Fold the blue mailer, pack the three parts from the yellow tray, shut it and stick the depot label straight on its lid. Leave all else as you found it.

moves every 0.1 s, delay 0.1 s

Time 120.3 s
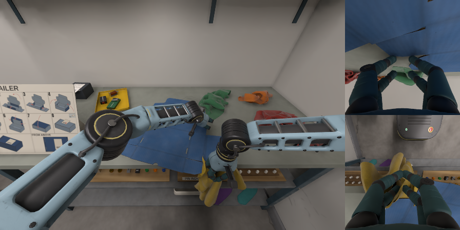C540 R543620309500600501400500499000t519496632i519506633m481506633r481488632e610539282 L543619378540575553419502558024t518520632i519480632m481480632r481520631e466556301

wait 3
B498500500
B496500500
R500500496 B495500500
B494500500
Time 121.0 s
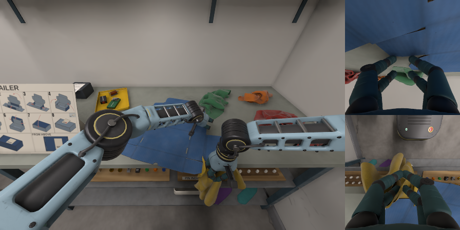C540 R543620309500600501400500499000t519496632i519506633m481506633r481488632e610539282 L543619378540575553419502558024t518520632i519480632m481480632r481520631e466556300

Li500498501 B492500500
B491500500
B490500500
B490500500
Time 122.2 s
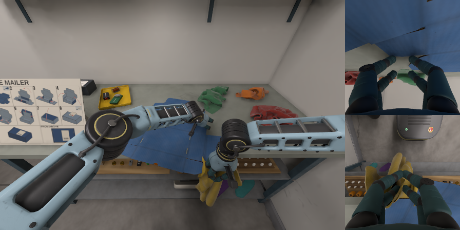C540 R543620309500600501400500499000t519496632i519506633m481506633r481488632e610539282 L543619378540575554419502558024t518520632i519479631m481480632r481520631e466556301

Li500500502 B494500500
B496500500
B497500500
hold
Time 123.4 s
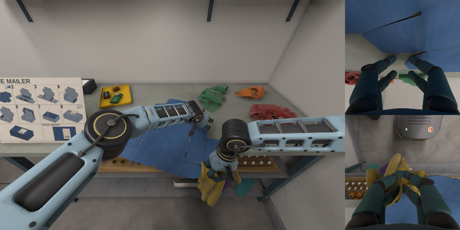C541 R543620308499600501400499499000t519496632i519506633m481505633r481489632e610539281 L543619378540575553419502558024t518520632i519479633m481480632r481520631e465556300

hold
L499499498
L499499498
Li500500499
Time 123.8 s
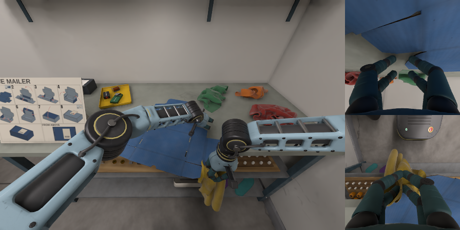C541 R543620309499600501400499499000t519496632i519506633m481505633r481489632e610539281 L543619378540575553419502558024t518520632i519480632m481480632r481520631e466556300

hold
hold
hold
hold
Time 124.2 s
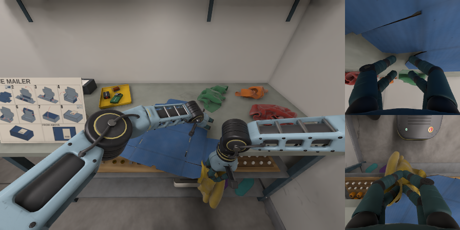C541 R543620309499600501400499499000t519496632i519506633m481505633r481489632e610539281 L543619378540575553419502558024t518520632i519480631m481480632r481520631e466556300

hold
hold
hold
hold
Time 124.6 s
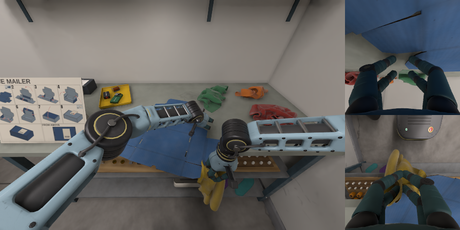C541 R543620309499600501400499499000t519496632i519506633m481505633r481489632e610539281 L543619378540575553419502558024t518520632i519480631m481480632r481520631e466556300

hold
hold
hold
hold
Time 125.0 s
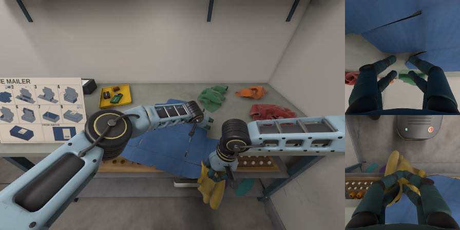C541 R543620309499600501400499499000t519496632i519506633m481505633r481489632e610539281 L543619378540575553419502558024t518520632i519480631m481480632r481520631e466556300

hold
hold
hold
hold
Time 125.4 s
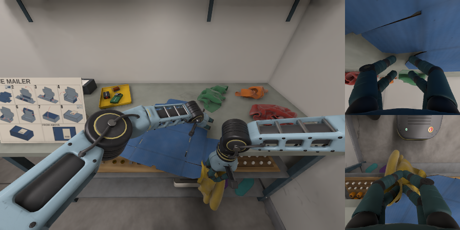C541 R543620309499600501400499499000t519496632i519506633m481505633r481489632e610539281 L543619378540575553419502558024t518520632i519480631m481480632r481520631e466556300

hold
hold
hold
hold
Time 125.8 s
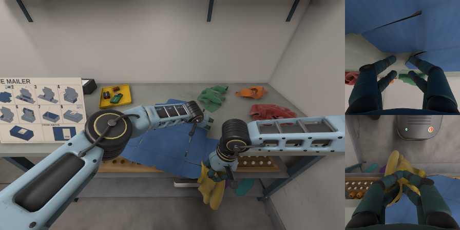C541 R543620309499600501400499499000t519496632i519506633m481505633r481489632e610539281 L543619378540575553419502558024t518520632i519480631m481480632r481520631e466556300

hold
hold
hold
hold
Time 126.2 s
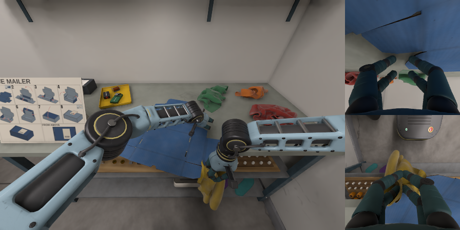C541 R543620309499600501400499499000t519496632i519506633m481505633r481489632e610539281 L543619378540575553419502558024t518520632i519480631m481480632r481520631e466556300

hold
hold
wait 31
Rt499515492i500475486m500476486r500522489 L499492498
Rt499522487i500466477m500467477r500532481 L498486497499500500500
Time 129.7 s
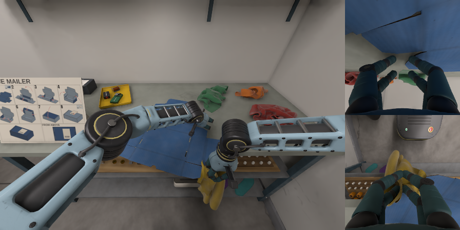C541 R543620309499600501400499499000t519496632i519506633m481505633r481489632e610539281 L543619378540575553419502558024t518520632i519480631m481480632r481520631e466555300

Rt500524485i500463473m500464473r500535477 L496481490495500504500
Rm500464473 L494481481490500508500
Rt500524485 L491485467487500511500
L489491454485500511500
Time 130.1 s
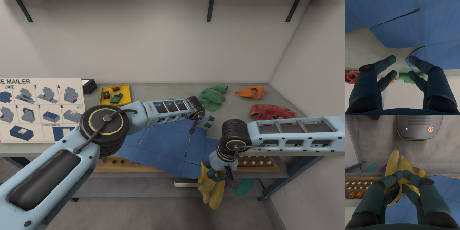C541 R543620309499600501400499499000t519496631i519505633m481505633r481489632e610539281 L542614375536580549418501558024t518520632i519480631m481480632r481520631e464550300

L486499447485500512500
L485504447485500511500
R498499499e505517500 L489505461489500509500
Re508531499 L493502478
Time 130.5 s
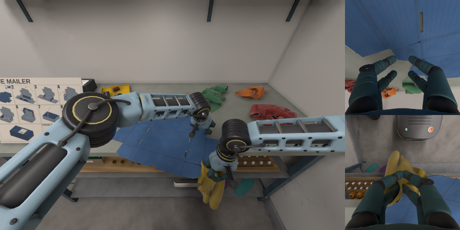C541 R543620309499600501400499499000t519496631i519506633m481505633r481489632e610540281 L538614358525590535418501557024t518520632i519480631m481480632r481520631e460544301

Re509542498
Re509544497
Re506544495 L499500498e502502500
Re503543495 Le501500499
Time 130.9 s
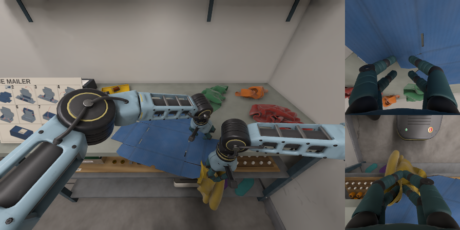C541 R543620309499600501400499499000t519496631i519506633m481505633r481489632e613554280 L537614355522592531418500557024t518520632i519480631m481480632r481520631e460543301

Re501543494
Re498542494
Re497544492
Re493545492 L499499499
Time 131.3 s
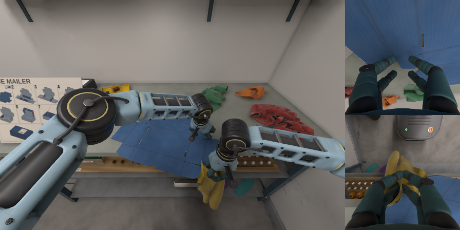C541 R543620309499600501400499499000t519496631i519506633m481505633r481489632e613568278 L537614355522592531418500557024t518520632i519480631m481480632r481520631e460543301

Re490546491
Re486547490
Re483546489
R500504498505495499500 L497505493496500503500
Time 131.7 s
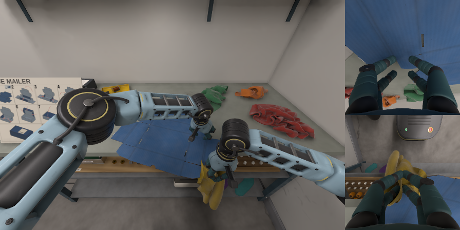C541 R543620309499600501400499499000t519496631i519506633m481505633r481489632e609583275 L537614355522592531418500557024t518520632i519480631m481480632r481520631e460543301

R500511498510490500500e504510487 L496513485491500506500
R500516498516484500500 L496516484491500507500
R501519498519481502500 L497516488
R500519498520479504500 L498513494
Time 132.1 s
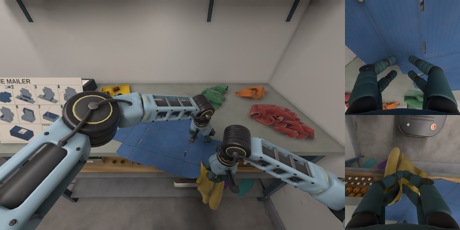C541 R543623309498599512401500487000t519496631i519506633m481505633r481489632e612585269 L536618351517596524418500557024t518520632i519480631m481480632r481520631e463546300

R499519499520479505500 L498511497
R498519500520479506500 L499508499
R497520501520480507500 L499507499
R497520503520482509500
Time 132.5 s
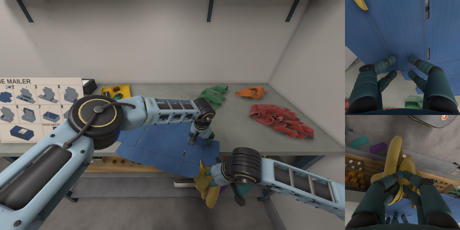C540 R543630310487593533407500464000t519496631i519506633m481505633r481489632e620582259 L536620351516596523418499557024t518520631i519480631m481480632r481520631e464547301

R496520505520483510500 Lt501501500
R494519507519485511500 Li500500501
R492519507518487511500
R487516506515489511500e500511474
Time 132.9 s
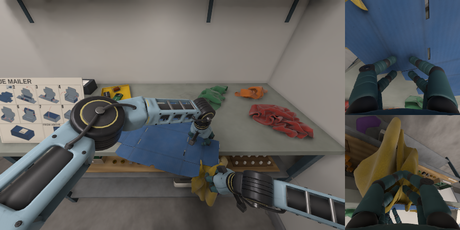C540 R541635312470581551414501448000t519496631i519506633m481505633r481488632e625576250 L536620352515596523418499557024t518521631i519481630m481480632r481520631e464547302

R489514506511493509500m500464473e492531463 Lt501498500
R490513506508495508500m500466474e484544454 L499507499499500499500i500497501
R496513507507498506500m500469476r500539475e478546449 Lt502497500i500496502
R497514508509499507500m500471478e471545446
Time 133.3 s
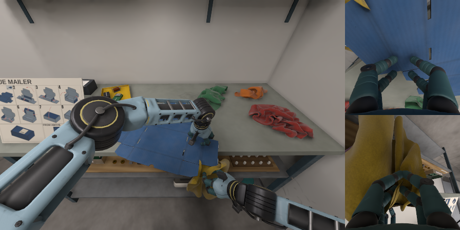C540 R537638313457568559419500441000t519496631i519506633m481498629r481483633e621587236 L535621352515596523418499557024t518522631i519482630m481480632r481520631e463547301

R496516509512500509500e466541448 Lt502496500i500495502
R495518510514501510500m500473480e465535456
R494519510514501511500e469527468 L500508499
R496516508510501508500 Li500495501
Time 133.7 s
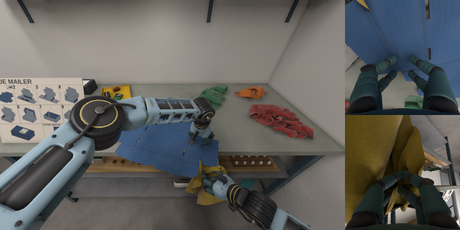C540 R537640317450553569419501441000t519496631i519506633m481495627r481482633e611598221 L535620352515596523418499558024t519520631i519480631m481480632r481520631e464547302

Rm500475481 Li500498500
Rr500543474 Li500499500
hold
Rm500476482 Li500501499
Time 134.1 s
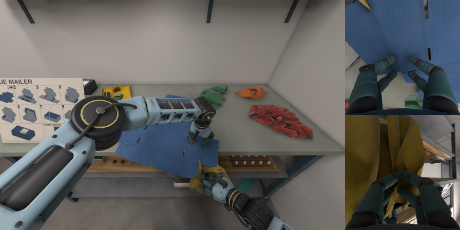C540 R536642318448543573419502441000t519496631i519506633m481495627r481481633e609600218 L535620352514596524418498558026t518520630i519478632m481480632r481520631e464547302

Li500502499
Lt502497501
hold
hold
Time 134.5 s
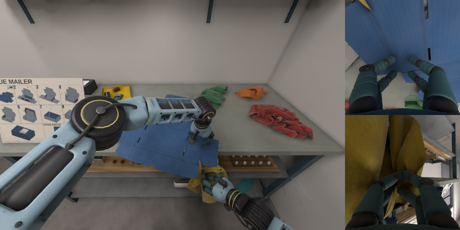C540 R536642318448543573419502441000t519496631i519506633m481495627r481481633e609600218 L535620352514596524418497558025t518520631i519479631m481480632r481520631e464547302

hold
Lt502498501
hold
hold
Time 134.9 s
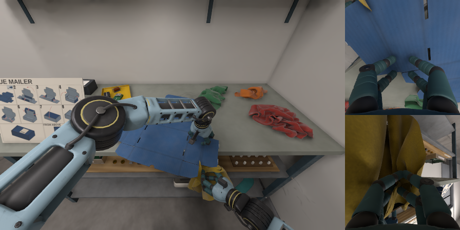C540 R536642318448543573419502441000t519496631i519506633m481495627r481481633e609600218 L535619352514596524418497558024t518520631i519480631m481480632r481520631e464547302

hold
hold
hold
hold
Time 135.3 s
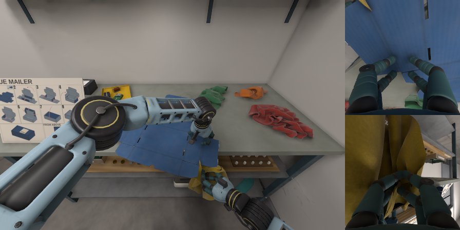C540 R536642318448543573419502441000t519496631i519506633m481495627r481481633e609600218 L535619352514596524418497558025t518520631i519480631m481480632r481520631e464547302

Lt502497501
hold
hold
R497509503
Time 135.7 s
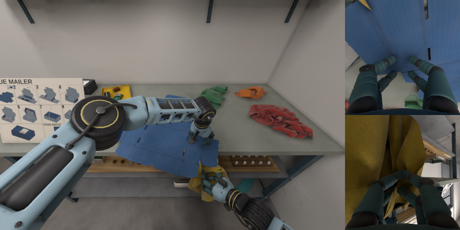C540 R536642318448543573419502441000t519496631i519506633m481495627r481481633e609600218 L535619352514596524418497558024t518520631i519480631m481480632r481520631e464547302

hold
Lt502498501
hold
hold
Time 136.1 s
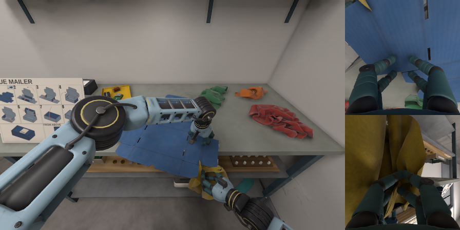C540 R536642318448543573419502441000t519496631i519506633m481495627r481481633e609601218 L535619352514596524418497558024t518520631i519480631m481480632r481520631e464547302

hold
hold
hold
hold
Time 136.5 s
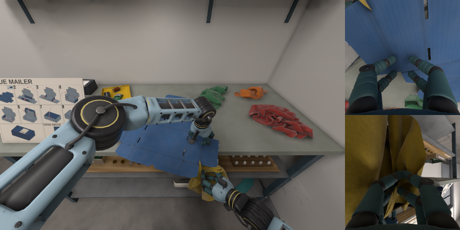C540 R536642318448543573419502441000t519496631i519506633m481495627r481481633e609601218 L535619352514596524418497558025t518520632i519480631m481480632r481520631e464547302

hold
Lt502498500
hold
hold
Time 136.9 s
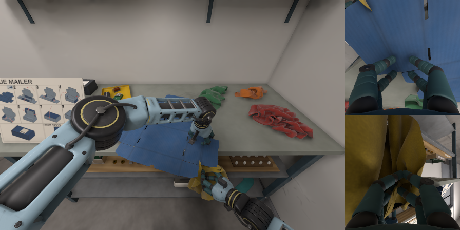C540 R536642318448543573419502441000t519496631i519506633m481495627r481481633e609601218 L535619352514596524418497558024t518520631i519480631m481480632r481520631e464547302

hold
hold
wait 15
Lt503498500
hold
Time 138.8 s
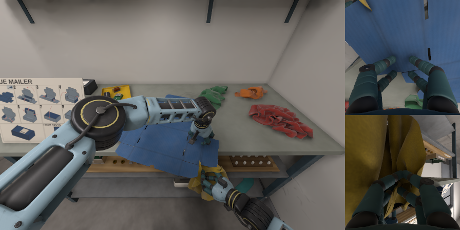C540 R536642318448543573419502441000t519496631i519506633m481495627r481481633e608601218 L535619352514596524418497558024t518520631i519480631m481480632r481520631e464547302

Lt503498501
Lt502498501
hold
hold
hold
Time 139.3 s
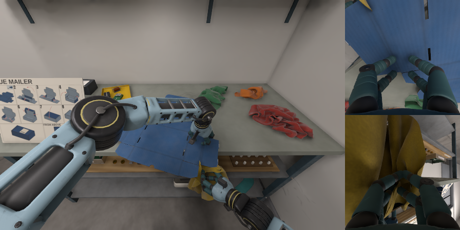C540 R536642318448543573419502441000t519496631i519506633m481495627r481481633e608601218 L535619352514596524418498558024t520519631i519480631m481480632r481520631e464547302

Lt501499501
Lt500499502
hold
Lt500500502
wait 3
